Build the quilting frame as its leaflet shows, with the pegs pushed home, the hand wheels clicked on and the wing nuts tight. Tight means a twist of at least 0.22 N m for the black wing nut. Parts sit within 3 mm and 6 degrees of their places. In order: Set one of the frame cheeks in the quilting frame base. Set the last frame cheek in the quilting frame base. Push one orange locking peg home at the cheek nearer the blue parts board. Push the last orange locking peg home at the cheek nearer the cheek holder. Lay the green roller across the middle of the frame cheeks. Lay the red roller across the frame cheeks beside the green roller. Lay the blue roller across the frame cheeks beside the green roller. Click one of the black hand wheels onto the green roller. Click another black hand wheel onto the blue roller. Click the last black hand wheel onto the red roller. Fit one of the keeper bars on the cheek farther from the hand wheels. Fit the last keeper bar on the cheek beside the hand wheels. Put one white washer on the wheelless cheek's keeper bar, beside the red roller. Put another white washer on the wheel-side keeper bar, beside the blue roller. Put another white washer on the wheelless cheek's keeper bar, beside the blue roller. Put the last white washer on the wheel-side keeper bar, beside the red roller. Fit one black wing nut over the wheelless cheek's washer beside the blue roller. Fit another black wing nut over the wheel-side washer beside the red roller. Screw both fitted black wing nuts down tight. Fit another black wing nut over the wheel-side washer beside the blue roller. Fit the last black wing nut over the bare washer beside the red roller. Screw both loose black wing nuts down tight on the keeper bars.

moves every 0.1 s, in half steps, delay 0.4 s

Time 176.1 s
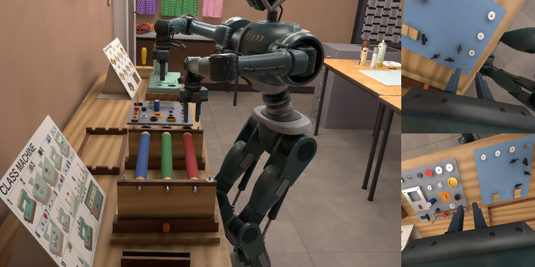C521 R463602673500600500509501400021e486551744 L497628616501600499595499530034e518558546

L498510519500506500500
hold
L500500500
hold
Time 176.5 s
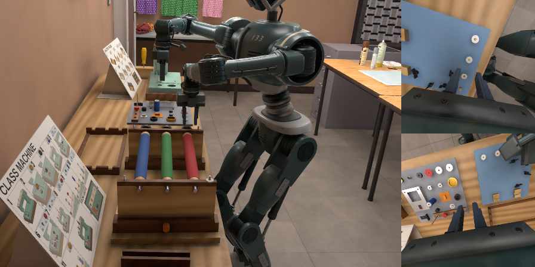C521 R463602673500600500509500400021e486551744 L495637634501600500599499512034e512565563

hold
hold
L500516500
L502534499
L502552499501500502500
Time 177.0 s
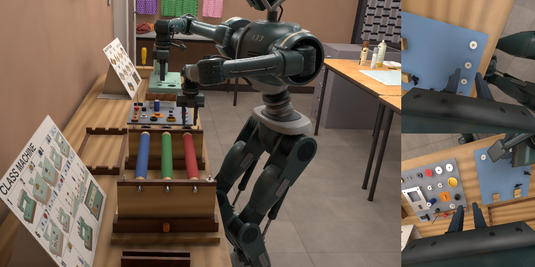C521 R463602673500600500509500400021e486551744 L494638636501600500600499510034e511566565

L499558498
L500552500
L500538500
L500520500
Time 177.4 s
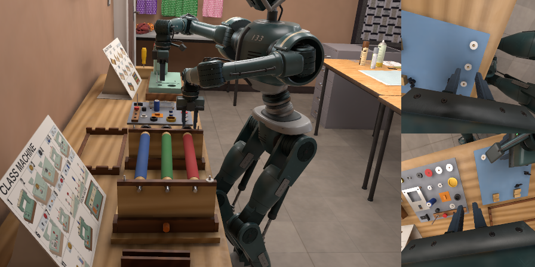C521 R463602673500600500509500400021e486551744 L495643636501600500600499510034e511568566

L500508500
hold
L500500500500500500481
hold
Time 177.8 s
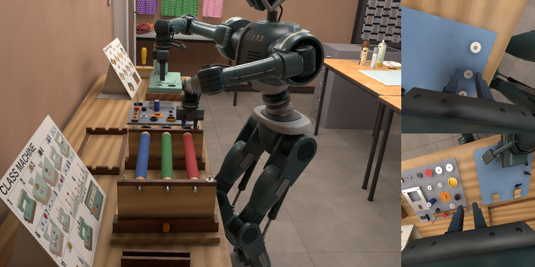C521 R463602673500600500509500400021e486551744 L495653636500600500600500510034e512574567

hold
hold
hold
hold
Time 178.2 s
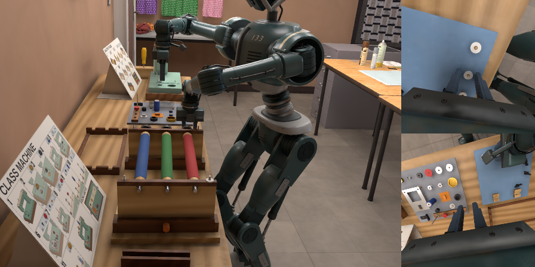C521 R463602673500600500509500400021e486551744 L495653636500600500600500510028e512574567

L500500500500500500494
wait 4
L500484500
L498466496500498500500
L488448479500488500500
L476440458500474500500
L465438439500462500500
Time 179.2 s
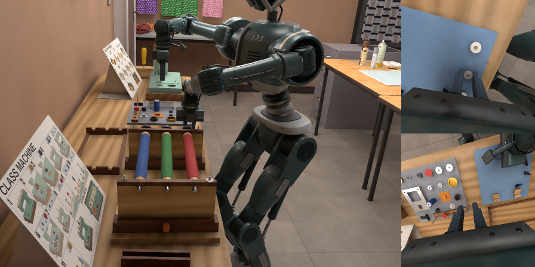C521 R463602673500600500509500400021e486551744 L495653636500600500600500510019e512574567

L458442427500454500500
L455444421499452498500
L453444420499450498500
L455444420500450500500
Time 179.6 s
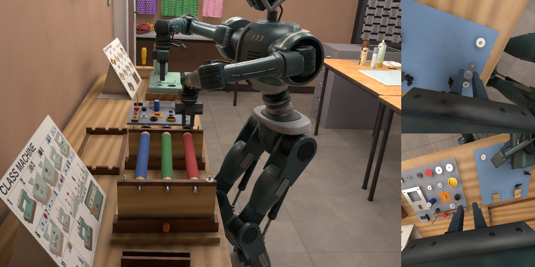C521 R463602673500600500509500400021e486551744 L492644632500600500598500519020e512569562

L455446421500452500500
Re501500502 L455446420500452500500e522464461
L455444421500450500500
L455444421500450500500
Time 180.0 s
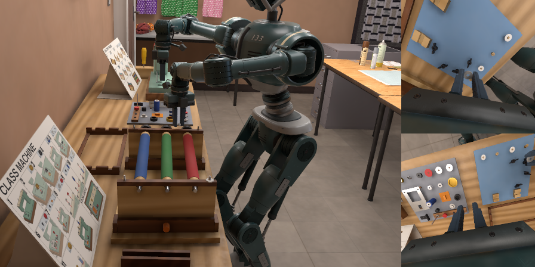C521 R463602673500600500509500400021e486551744 L483631616500600500586500551019e516562550

L455446421500452500500
L452448419498450501500
L451454417498450501500
L451468412499450498500
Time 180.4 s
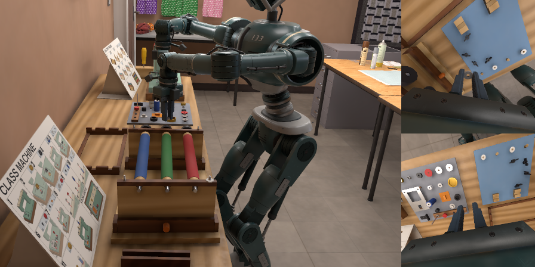C521 R463602673500600500509500400021e486551744 L473619599500600501562499579019e521555541

L450480411500450500500
L449492413498452501500
L455502421498458501500
L471518447500474500500
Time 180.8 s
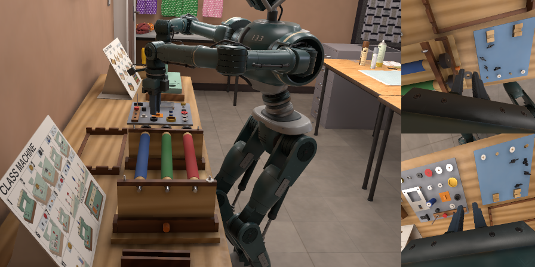C521 R463602673500600500509500400021e486551744 L464608582500600501529500596019e524550537

L487526477500490500500
L496518495498498501500
hold
hold
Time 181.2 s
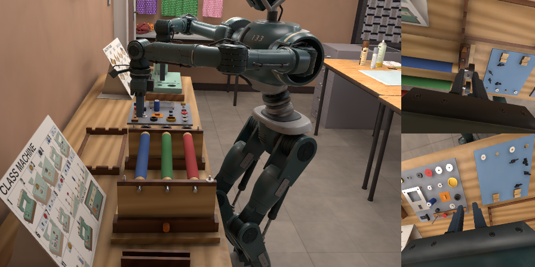C521 R463602673500600500509500400021e486551744 L453606564500600501495499600019e524550538

hold
hold
hold
hold
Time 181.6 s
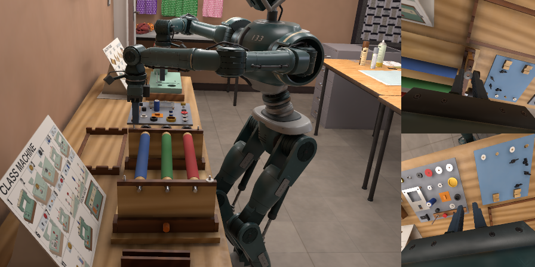C521 R463602673500600500509500400021e486551744 L452609561500600500490500600019e523552538

L496508502
L490516502
L490518502
L495512502
L500506500
hold
L499506498
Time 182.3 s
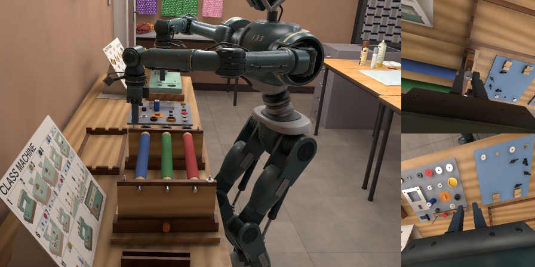C521 R463602673500600500509500400021e486551744 L451611561500600501490499600019e523552539

L500508500
L500512500
L500514500
L500516500
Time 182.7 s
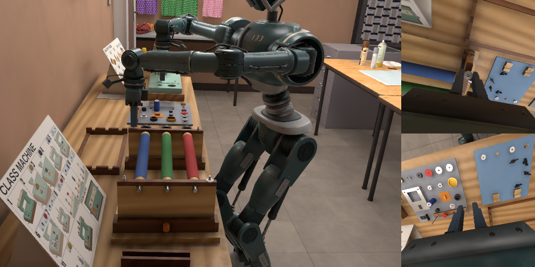C521 R463602673500600500509500400021e486551744 L450612561500600500490500600019e522553540

L500512500
L500506500
hold
hold
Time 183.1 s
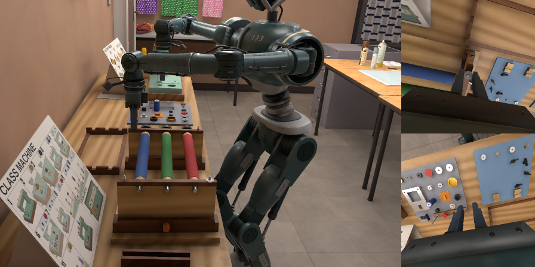C521 R463602673500600500509500400021e486551744 L450615561500600500490499600019e522555540

L500500500500500500510
L500500500500500500508
hold
hold
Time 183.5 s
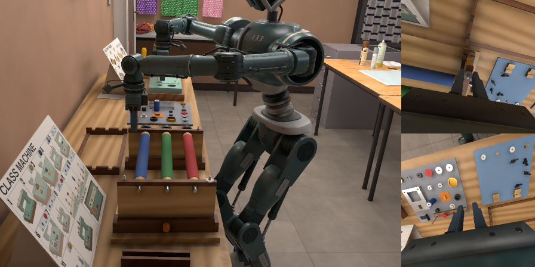C521 R463602673500600500509500400021e486551744 L450616561500600500490500600019e522555540

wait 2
L500484500
L503468503500500500507
L512454517501506502500
L525452535500512500500
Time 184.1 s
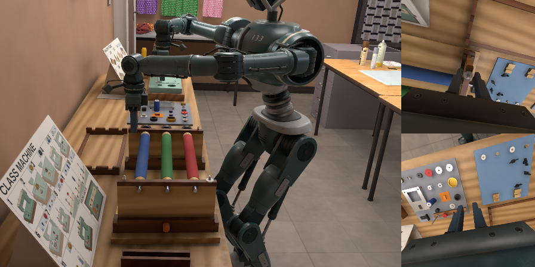C521 R463602673500600500509500400021e486551744 L450616561500600500490500600027e522555540

L541462556500518500500
L556480574500524500500
L562504577500528500500
L561522580499530498500
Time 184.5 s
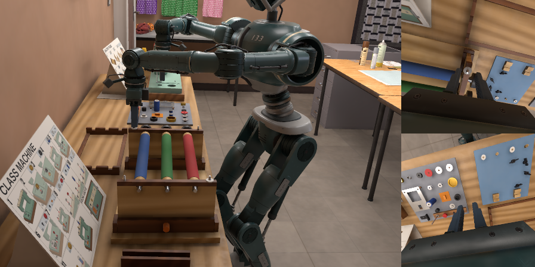C521 R463602673500600500509500400021e486551744 L451611562499600501492499600034e523553539

L556540575501528497500
L555550572502526499500
L554554570500528500500e490518511
L554552570500528500500e486514517
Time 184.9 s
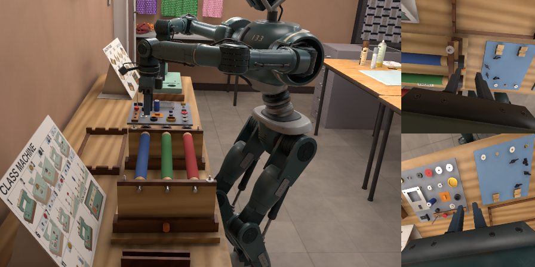C521 R463602673500600500509500400021e486551744 L462606576499600500508500600034e525549536

L555554572502528499500
L554554570501526497500
L554552570499526498500
L554552570500526500500
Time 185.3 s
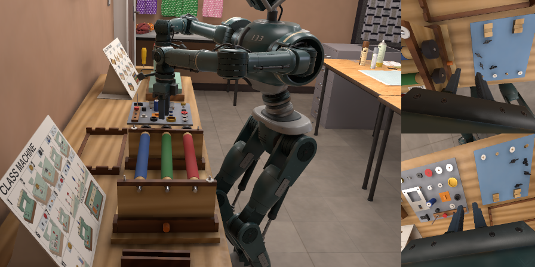C521 R463601673500600500509500400021e486551744 L473616591499600500528500596034e524553537

L553550568502526499500
L549548563502526499500
L536536550500520500500
L524524533500512500500
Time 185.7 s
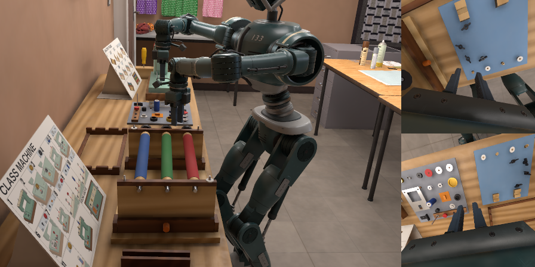C521 R463602673500600500509500400021e486551744 L485627607500600500547500588034e520558542

L511510515
hold
hold
L500500500
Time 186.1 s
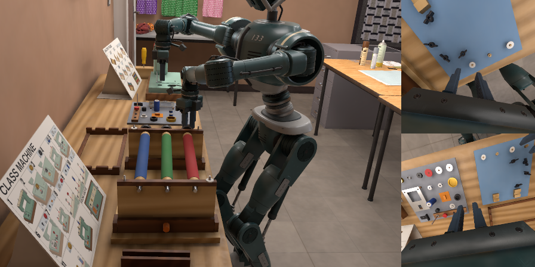C521 R463602673500600500509500400021e486551744 L495637619500600500562500579034e516564550

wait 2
L500516500
L500534500500502500500
L499552498
L499558498
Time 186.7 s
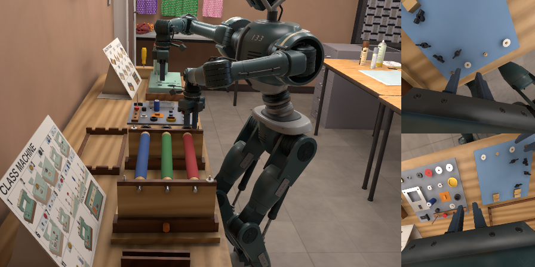C521 R463602673500600500509500400021e486551744 L496638621500600500563500577034e516564551

L499554498
L500540500
L500522500
hold
